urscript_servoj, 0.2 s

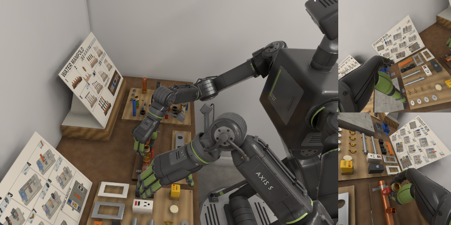R joints 49 10 -43 81 41 -74 3, 563 12 909, -3 3 -100, 74 67 0, 16, tips 15 33 124, 25 64 125, 6 63 125, -10 43 56, -22 42 51. L joints 74 59 -50 107 64 -90 39, 519 299 1113, 0 0 -100, -100 0 0, 96, tips 15 12 123, 21 -106 124, 4 -106 125, -13 -107 122, -28 -104 102. Torso joints 450. Base. Camera 584 650 1635, -11 -76 -64, -99 8 8
servoj([0.8548, 0.1691, -0.7585, 1.4131, 0.7134, -1.2972, 0.0462]) # right
rq_move(213) # right
set_thumb([0.015, 0.033, 0.124]) # right
set_index([0.025, 0.064, 0.125]) # right
set_middle([0.006, 0.063, 0.125]) # right
set_ring([-0.010, 0.043, 0.056]) # right
set_little([-0.022, 0.042, 0.051]) # right
servoj([1.2958, 1.0253, -0.8667, 1.8673, 1.1226, -1.5700, 0.6781]) # left
rq_move(0) # left
set_thumb([0.015, 0.012, 0.123]) # left
set_index([0.021, -0.106, 0.124]) # left
set_middle([0.004, -0.106, 0.125]) # left
set_ring([-0.013, -0.107, 0.122]) # left
set_little([-0.028, -0.104, 0.102]) # left
set_torso([0.450])
set_base([0.000, 0.000, 0.0000])

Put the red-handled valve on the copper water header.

servoj([0.8556, 0.1683, -0.7585, 1.4103, 0.7154, -1.2986, 0.0456]) # right
rq_move(209) # right
set_thumb([0.015, 0.030, 0.124]) # right
set_index([0.025, 0.066, 0.125]) # right
set_middle([0.006, 0.065, 0.125]) # right
set_ring([-0.011, 0.043, 0.056]) # right
servoj([1.2958, 1.0249, -0.8670, 1.8663, 1.1223, -1.5696, 0.6776]) # left
set_base([0.000, 0.000, 0.0001])
